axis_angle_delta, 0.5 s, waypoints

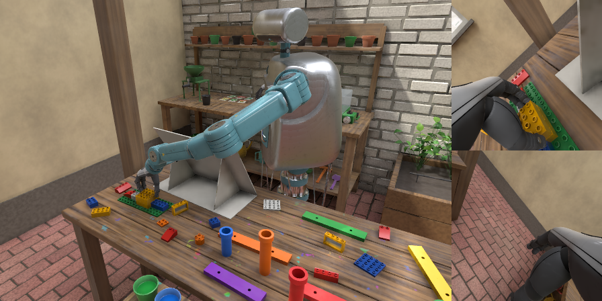R 98 -580 215, 0 0 -100, 97 -26 0, 96, tips 15 -12 123, 21 106 124, 4 106 125. L 603 235 50, 0 -1 -100, -88 48 -1, 57, tips 15 -12 124, 24 -84 125, 7 -84 125. Base. Camera 224 1212 654, 7 -92 -40, -100 -7 -2

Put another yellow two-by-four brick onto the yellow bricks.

right position: 0.0 0.0 0.0; thumb: 0.0 0.0 0.0
left position: -0.1 0.1 -1.5; rotation: 0.46 0.86 -0.23 0.1; gripper: 4.2; thumb: 0.4 -4.0 -1.2; index: -0.1 2.2 -0.3; middle: -0.1 2.2 -0.5
base: 0.0 0.0 0.0
